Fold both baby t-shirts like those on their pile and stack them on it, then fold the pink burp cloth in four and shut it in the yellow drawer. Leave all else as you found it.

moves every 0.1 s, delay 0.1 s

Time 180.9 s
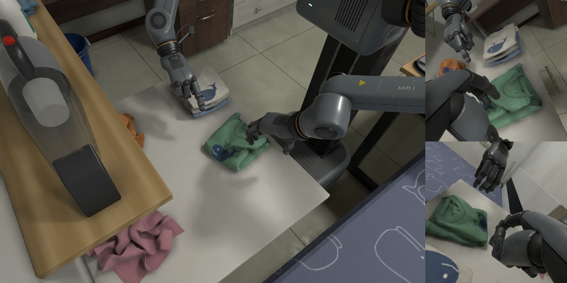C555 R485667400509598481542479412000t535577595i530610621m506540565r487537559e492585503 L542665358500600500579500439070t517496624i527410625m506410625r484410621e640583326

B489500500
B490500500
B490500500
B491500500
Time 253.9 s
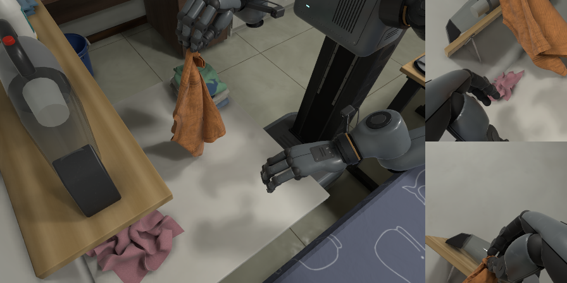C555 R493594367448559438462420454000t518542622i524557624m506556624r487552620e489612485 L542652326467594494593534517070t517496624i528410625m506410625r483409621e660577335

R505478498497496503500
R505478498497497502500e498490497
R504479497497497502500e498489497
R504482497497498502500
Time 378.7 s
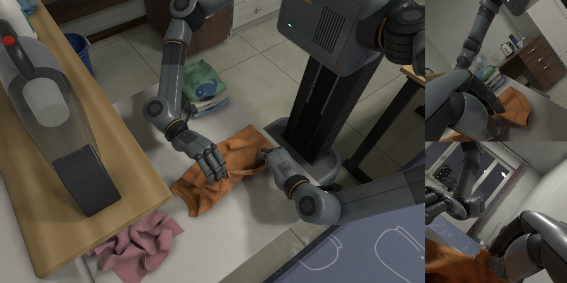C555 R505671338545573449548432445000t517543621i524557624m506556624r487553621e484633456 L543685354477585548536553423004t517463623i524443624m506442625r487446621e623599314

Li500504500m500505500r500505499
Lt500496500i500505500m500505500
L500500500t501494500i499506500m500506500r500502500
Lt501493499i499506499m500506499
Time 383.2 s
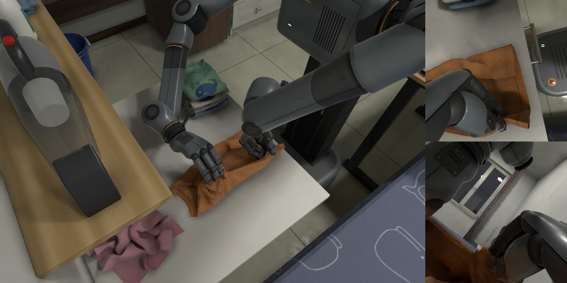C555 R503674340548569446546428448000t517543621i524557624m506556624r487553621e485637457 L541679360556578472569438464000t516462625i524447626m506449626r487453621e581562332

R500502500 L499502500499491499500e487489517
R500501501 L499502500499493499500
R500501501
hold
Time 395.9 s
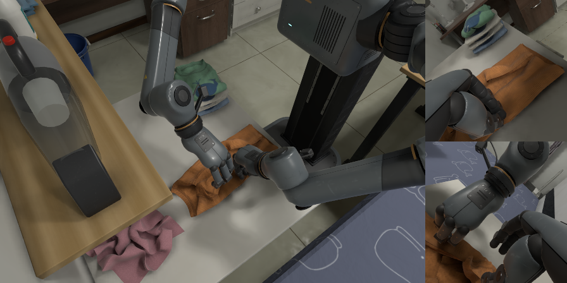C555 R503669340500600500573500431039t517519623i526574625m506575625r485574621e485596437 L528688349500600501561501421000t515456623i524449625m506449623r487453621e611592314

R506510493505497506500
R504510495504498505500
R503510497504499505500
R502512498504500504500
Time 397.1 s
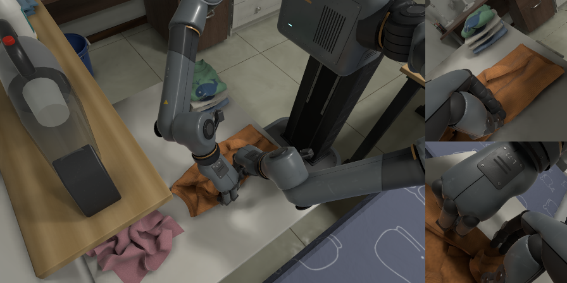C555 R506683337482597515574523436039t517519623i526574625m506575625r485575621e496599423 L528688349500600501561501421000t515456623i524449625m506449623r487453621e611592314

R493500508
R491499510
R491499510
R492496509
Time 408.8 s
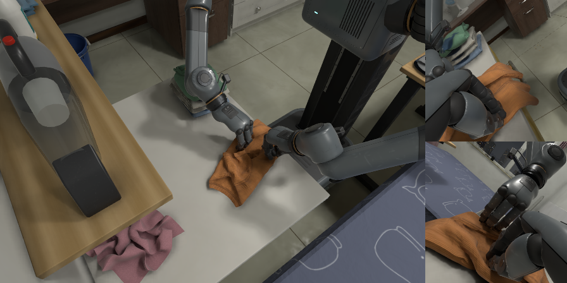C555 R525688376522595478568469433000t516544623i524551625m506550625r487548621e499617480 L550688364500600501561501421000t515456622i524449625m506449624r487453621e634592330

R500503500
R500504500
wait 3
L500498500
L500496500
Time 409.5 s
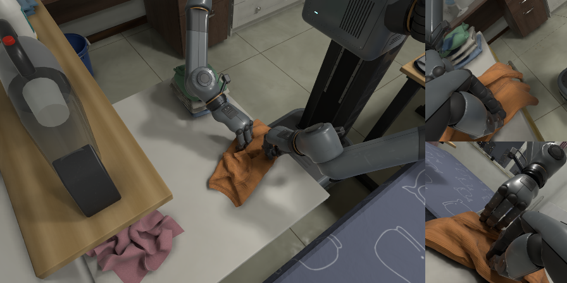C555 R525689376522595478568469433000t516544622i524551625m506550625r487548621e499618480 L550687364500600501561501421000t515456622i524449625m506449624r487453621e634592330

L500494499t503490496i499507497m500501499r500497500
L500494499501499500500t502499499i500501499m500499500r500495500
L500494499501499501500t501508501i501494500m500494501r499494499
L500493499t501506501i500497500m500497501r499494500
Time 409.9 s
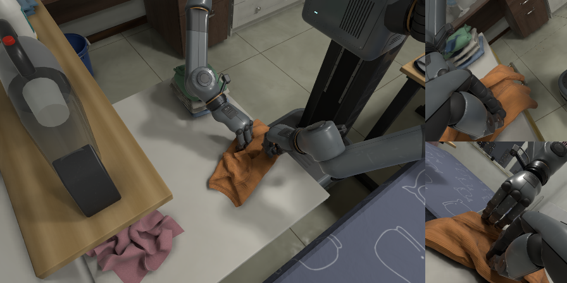C555 R525689376522595478568469433000t516544622i524551625m506550625r487548621e499618480 L550685364500600501562501421000t516457622i524447625m506447624r487449621e635591330

L500493498501499501500t501507501i500495500m500495501r499493500
L500493498501498501500
L501492498501498501500t500504500i500497500m500497500r500496500
L501491497501498501500i500498500
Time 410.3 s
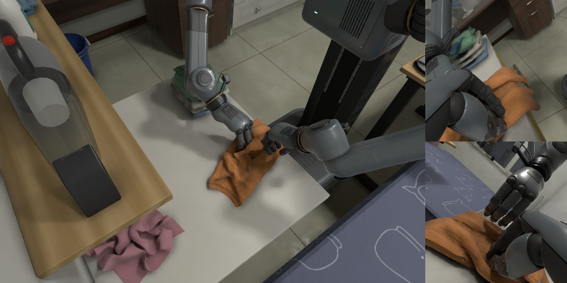C555 R525689376522595478568469433000t516545622i524551625m506550625r487548621e499618480 L550682364498600502563503422006t517464623i524442625m506442625r486442621e637590330

L501491495502497501500i500498500m500499500r500498500
L501490493503496502500t500502500m500498500
L502490491504494503500t500501500
L502490489505493504500t500501500i500499500r500499500
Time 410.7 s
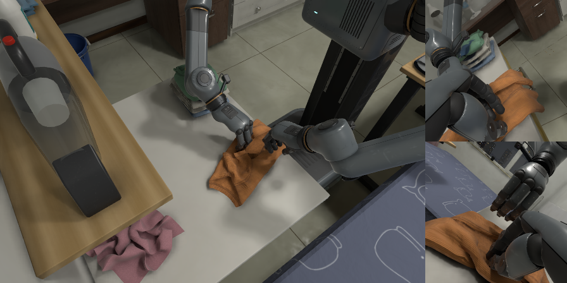C555 R525689376522595478568469433000t516545622i524551625m506550625r487548621e499618480 L551677362495600505567507426010t517467623i525440625m506440625r486440621e641589331

L502489487505492505500
L502489486505491506500t500501500i500499500m500499500r500499500
L502489486505491506500i500499500r500499500
L501490487505490505500t500502500i500499500m500499500r500499500
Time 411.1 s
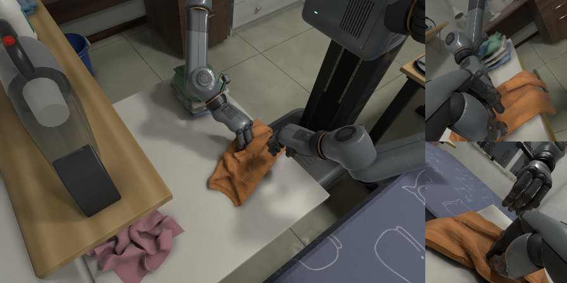C555 R525689376522595478568469433000t516545622i524551625m506550625r487548621e499618480 L551673357487599511573517434012t517467623i525439625m506439625r486439621e650589332

L500491487504489505500t500501500i500499500r500499500
L499493489504489506500t500501500i500499500m500499500r500499500
L498494489503488506500i500499500r500499500
L496493488503487506500t500501500i500498500m500499500r500499500
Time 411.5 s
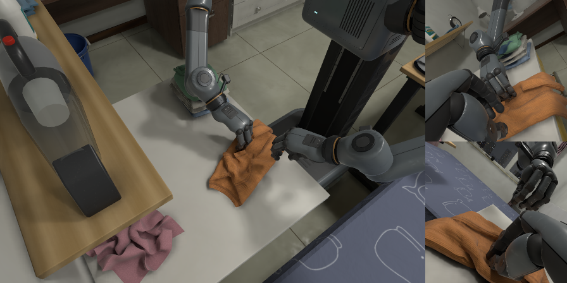C555 R525689376522595478568469433000t516545622i524551625m506550625r487548621e499618480 L551669351476596515582529450014t516469623i525438625m506438625r486437621e658589335

L495493488503485506500i500499500m500499500r500499500
L496494488503485506500t500502500i500499500m500498500r500498500
L497496490502487505500i500499500r500499500
L497497493501490504500
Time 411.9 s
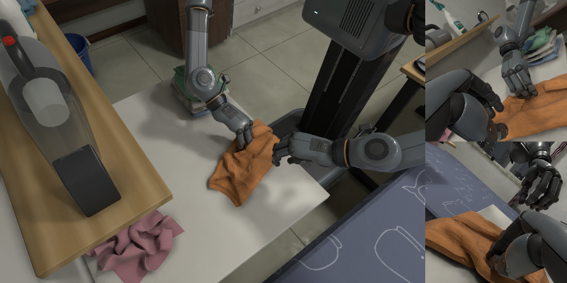C555 R525689376522595478568469433000t516545622i524551625m506550625r487548621e499618480 L549666347466593513587537467017t516470623i525436625m506436625r486436621e663589337

L496497493500491503500
L496497493500492503500
L498499496500494502500e509506503
Le507507502
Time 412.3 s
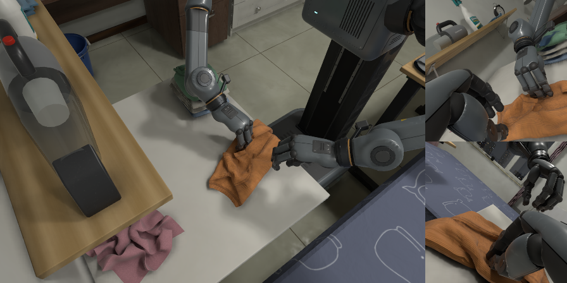C555 R525689376522595478568469433000t516545622i524551625m506550625r487548621e499618480 L548664344459591509588542480019t516471623i525436625m506435625r486436621e667590339

hold
L499499499500500500500e502506500
Le503508500
hold
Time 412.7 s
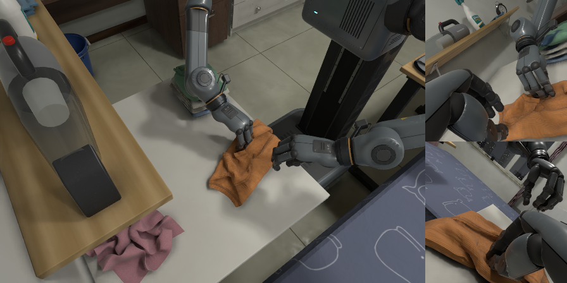C555 R525689376522595478568469433000t516545622i524551625m506550625r487548621e499618480 L548664344459591508589542482019t516471623i525436625m506435625r486436621e669593339

Le502507500
Le503509500
Le503509500
L498500498500498501500r500499500
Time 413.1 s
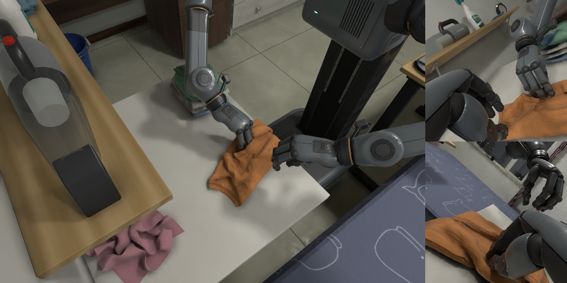C555 R525689376522595478568469433000t516545622i524551625m506550625r487548621e499618480 L548664344459591508589542482019t516471623i525436625m506435625r486436621e670596339

L496498496501493503500
L494497493501487504500t501501500i500499500m500499500r500499500
L493497490500484504500
L491496488499483504500i500499500r500499500
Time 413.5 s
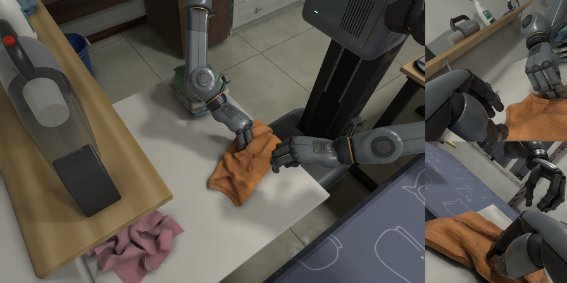C555 R525689376522595478568469433000t516545622i524551625m506550625r487548621e499617480 L546663341454589503589546494020t517471623i525435625m506435625r486435621e673605341

L490497489499483503500t500501500i500499500
L490498492500484502500
L494499496500490501500
hold
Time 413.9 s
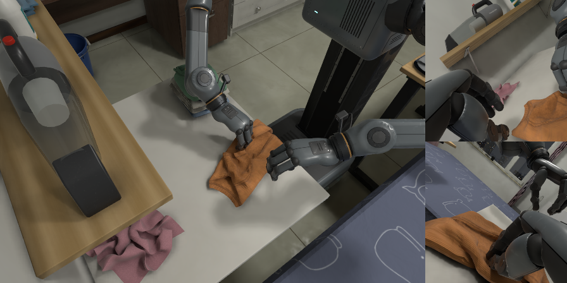C555 R525689376522595478568469433000t516545622i524551625m506550625r487548621e499617480 L542662337451587492586550515021t517472623i525434625m506434625r486434621e676625345

hold
L494501498500494500500t500501500m500499500e494512500
L488502496500488499500i500499500r500499500
L484502496501486498500
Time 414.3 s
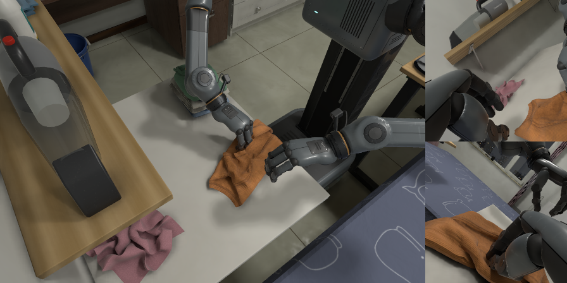C555 R525689376522595478568469433000t516545622i524551625m506550625r487548621e499618480 L541662336452587488584550521022t517473623i525434625m506434625r486434621e675629346

L483503497501485496500t500501500i500499500m500499500r500499500
L483504498501484495500r500499500
L482504499502485495500t500501500i500499500m500499500r500499500
L480505500503485494500
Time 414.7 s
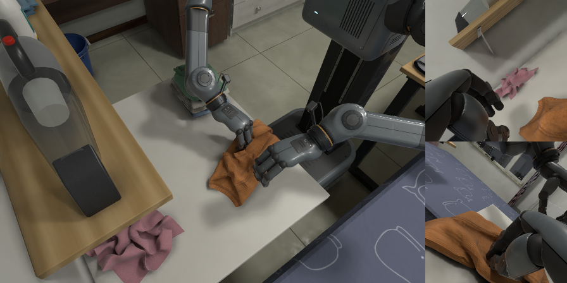C555 R525689376522595478568469433000t516545622i524551625m506550625r487548621e499618480 L535664335459589481581545538024t517474623i525433625m506433625r486433621e664641346

L480507501504486493500t500501500i500499500m500499500r500499500
L481507502504487493500
L482507502504487494500t500501500i500499500
L482507502505488494500
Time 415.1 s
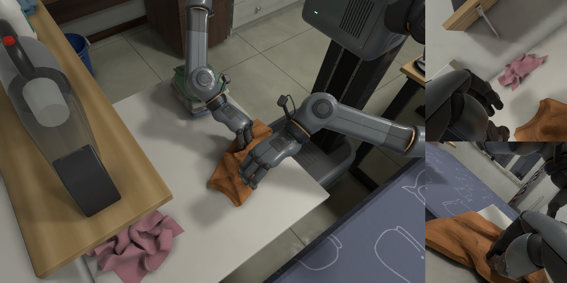C555 R525689376522595478568469433000t516545622i524551625m506550625r487548621e499618480 L527666335472594479574535557026t517474623i525432625m506432625r485431621e647649345

L483508502505490494500
L485508502505492494500
L487508501505493495500m500499500
L489508501505494495500
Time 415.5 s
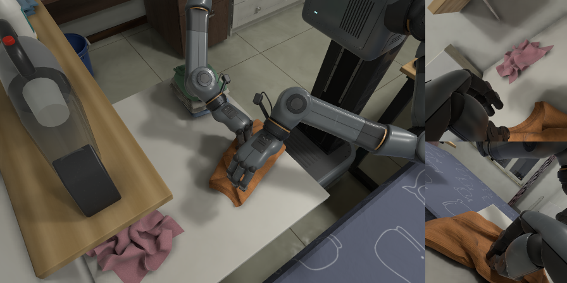C555 R525689376522595478568469433000t516545622i524551625m506550625r487548621e499618480 L519670336485597483566523572027t517475623i525431625m506432625r485431621e632652347

L491508501505496496500
L493508500504498497500
L496508500504499497500
L497509500504500497500
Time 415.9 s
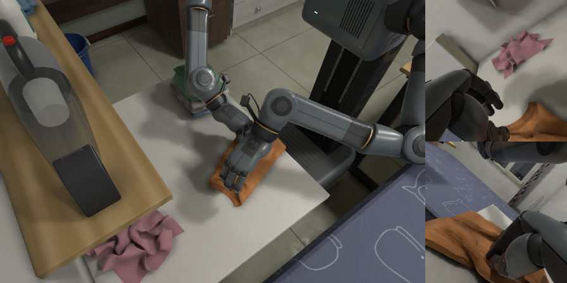C555 R525689376522595478568469433000t516545622i524551625m506550625r487548621e499618480 L516673337491599489563515576027t517475623i525431625m506431625r485431621e624653348

L497509500503500497500
L496510500503500497500
L497510500503500497500e495498499
L497510500504500498500
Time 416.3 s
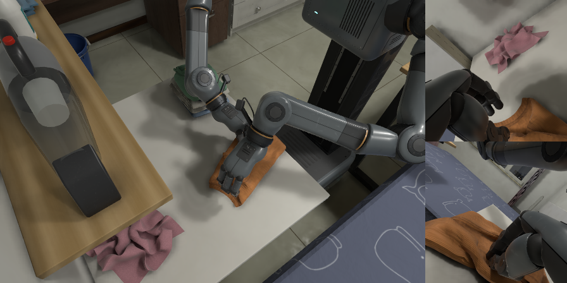C555 R525689376522595478568469433000t516545622i524551625m506550625r487548621e499618480 L515678337496600495563507577027t517475623i525431625m506431625r485431621e622653349

L498511499503500498500
L498511500503500498500
L498511500503500497500
L498511499503500498500
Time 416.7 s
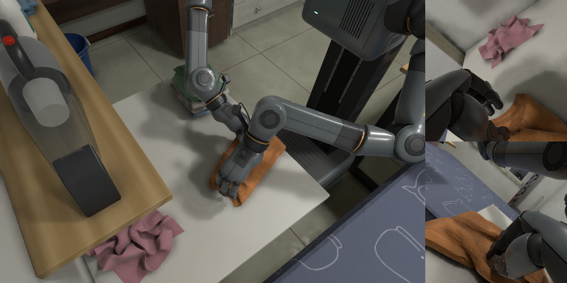C555 R525689376522595478568469433000t516545622i524551625m506550625r487548621e499618480 L514682337499600499564501577027t517475623i525431625m506431625r485431621e620653349

L499511500503500498500
L500511500502500498500
L499509499502500498500
L499506499
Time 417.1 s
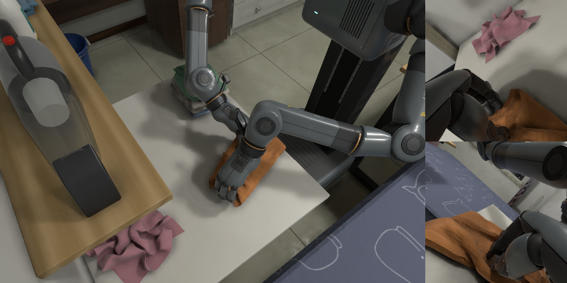C555 R525689376522595478568469433000t516545622i524551625m506550625r487548621e499618480 L514687338503600503564496577027t517475623i525431625m506431625r485431621e619653350

hold
hold
L500503500
L500504500
L500504500
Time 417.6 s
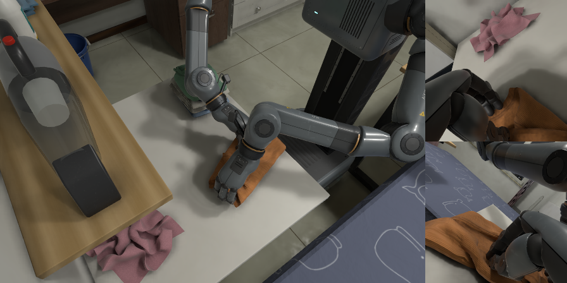C555 R525689376522595478568469433000t516545622i524551625m506550625r487548621e499618480 L514688337503600504563495577027t517475623i525432625m506431625r485431621e618654350

Lt500501501i500499500m500499500
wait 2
R499503498 L497504499500501499500m500499500
R497503497500501499500 L494504499500502499500
R495503497 L492504498501502500500t501500499
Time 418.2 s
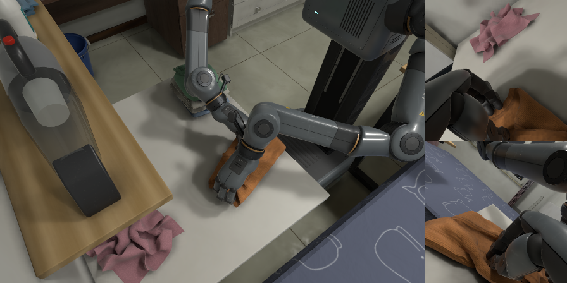C555 R525689375522595478568469433000t516545622i524551625m506550625r487548621e499618480 L513688337503600503564495577029t516477624i525432624m506431624r485431621e618653350

R493503496500502499500 L491504498501502500500i500498500
R492503495 L489504497500503500500t501498499
R492503495499502500500 L488503497500503500500
R491503495499502500500 L487503497500503500500r500501500
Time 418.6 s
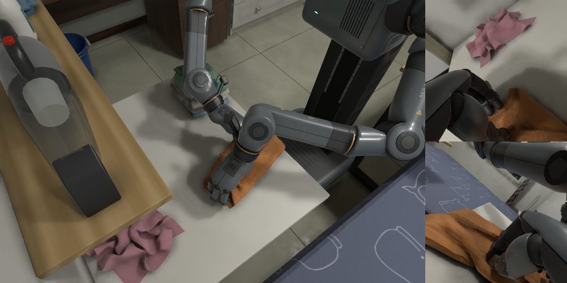C555 R523689374522595477566468432000t516545622i524552625m506550625r487548621e499619479 L509688336503600504567495574029t517477623i525431624m506431624r485431621e615652350

R490503495499502499500 L487503497500503500500t501495499i500501500m500501500r500504500
R491503495499502499500 L486503497500504500500t501491499i500503500m500502500
R490503495500503499500 L485503497500504500500t501491499i500504500
R490503494500503499500 L485503497500504500500m500501500r500502500
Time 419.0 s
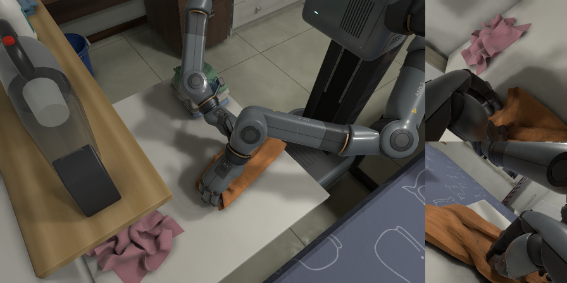C555 R519689372523594475564466431000t516545622i524552625m506550625r487548621e500620478 L503688335504600504571495571021t517472623i525434624m506433624r486435621e611651351

R490503494 L485503496500504500500t500497500m500501500r500503500
R490503494499502500500 L485503496500504500500t500499500r500503500
R490503494499503500500 L485503496500503500500t500501500r500503500
R490503495499503499500 L486503496500503500500
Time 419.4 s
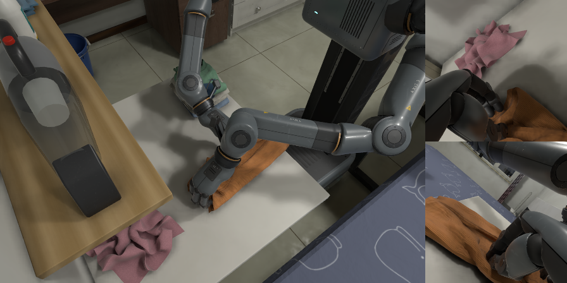C555 R515689369522594473561465429000t516545622i524552625m506550625r487548621e500621477 L497688334504600503575495566018t517470623i525436624m506434624r486438621e605649351

R490503495 L486503497500504500500
R491503495500502499500 L487503497500504500500t500500501i500498501
R492503495 L488503497500503500500m500500501
R493503496499502500500 L489503497500502500500
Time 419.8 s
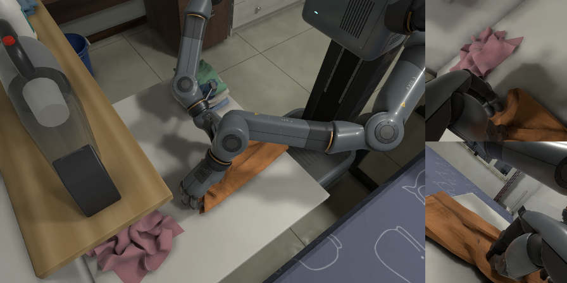C555 R512689367523593472558464427000t516545622i524552625m506550625r487548621e501622476 L492688332504600503578495563021t516472624i525436624m506434624r486439621e600646352

R493503496499502500500 L489504497500502500500i500499500m500501500r500501500
R493503497 L491504498500502500500t501497499i500501500m500501500r500502500
R494503497500501500500 L492504498500502500500m500501500
hold
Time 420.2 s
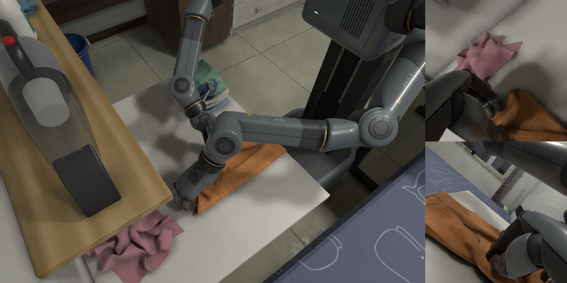C555 R509689366523593470557463427000t516545622i524552625m506550625r487548621e501623475 L488688332504600503580494560020t516473624i525436624m506435624r486440621e596644354

Lt501498500i500499500
R499503499
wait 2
Lt501499500i500499501r500498500
L500503500r500496500
Lr500495500
L501504500i500499500
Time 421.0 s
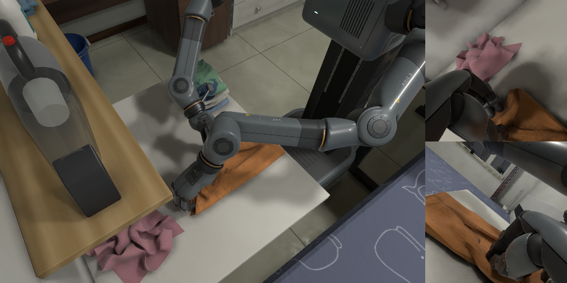C555 R509689366522593470557463427000t516545622i524552625m506550625r487548621e502624474 L487688331504600503580495560019t516472624i525436625m506436624r486439621e595643354

Lt501497500i500501500m500502500r500501500
L501503501t501494499i500503499m500501500r500505500
Lt501489497i499506498m500502499
Lt502485496i499508498m500503499r500504500
